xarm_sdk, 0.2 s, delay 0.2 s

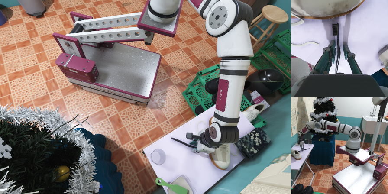R 658 -627 626, 4 -9 -99, -2 -100 9, 23. Camera 375 -764 1305, -2 43 -90, 96 25 10
arm.set_servo_cartesian([658.5, -627.1, 626.2, 174.8, -2.6, -0.9])
arm.set_gripper_position(165)

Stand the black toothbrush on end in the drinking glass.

arm.set_servo_cartesian([659.6, -627.5, 619.6, 174.6, -3.2, -0.9])
arm.set_gripper_position(116)
